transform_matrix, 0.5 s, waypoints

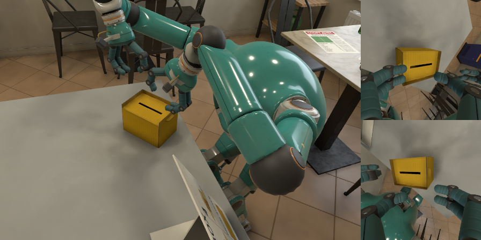R 460 -112 181, -20 33 -92, 47 -80 -38, 49, tips 0 -33 133, 12 33 135, -12 33 135. L 427 19 166, 27 -42 -86, 45 -74 50, 51, tips 0 33 133, 12 -34 135, -12 -37 136. Base. Camera 699 589 639, -39 -65 -66, -89 46 8
right matrix: 0.860 0.470 -0.198 0.460 0.510 -0.796 0.326 -0.112 -0.004 -0.381 -0.925 0.181; gripper: 0.049; thumb: 0.000 -0.033 0.133; index: 0.012 0.033 0.135; middle: -0.012 0.033 0.135
left matrix: 0.851 0.449 0.272 0.427 0.525 -0.738 -0.423 0.019 0.010 0.503 -0.864 0.166; gripper: 0.051; thumb: 0.000 0.033 0.133; index: 0.012 -0.034 0.135; middle: -0.012 -0.037 0.136
base: 0.000 0.000 0.000

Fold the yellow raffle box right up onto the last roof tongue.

right matrix: 0.860 0.471 -0.197 0.469 0.510 -0.796 0.325 -0.128 -0.004 -0.380 -0.925 0.197; gripper: 0.059; thumb: 0.000 -0.039 0.138; index: 0.012 0.038 0.138; middle: -0.012 0.038 0.139
left matrix: 0.851 0.449 0.273 0.407 0.525 -0.738 -0.423 0.052 0.012 0.503 -0.864 0.210; gripper: 0.060; thumb: 0.000 0.039 0.137; index: 0.012 -0.038 0.139; middle: -0.012 -0.038 0.139
